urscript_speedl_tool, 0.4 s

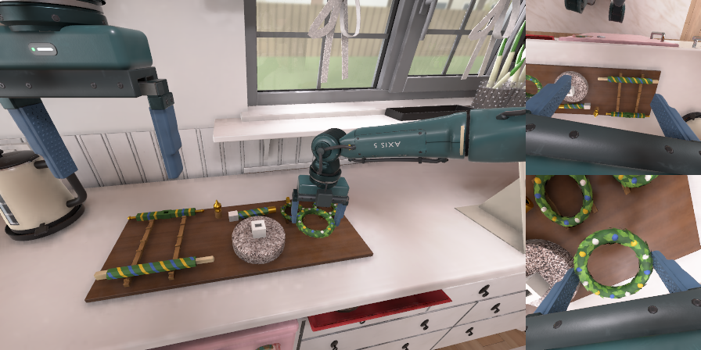R 138 375 402, -2 100 1, 100 2 -8, 100. L -157 104 196, 0 100 0, -100 0 0, 110. Base. Head 0 31. Camera 463, 0 51 86, 100 0 0

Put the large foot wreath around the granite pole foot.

speedl(in_tool([-0.030, -0.237, -0.057, -0.02, 0.00, 0.00]), a=5) # right
rq_move(47) # right
speedl(in_tool([0.000, 0.000, 0.000, 0.00, 0.00, 0.00]), a=5) # left
rq_move(0) # left
set_base([0.000, 0.000, 0.000])
set_head([0.00, 0.00])
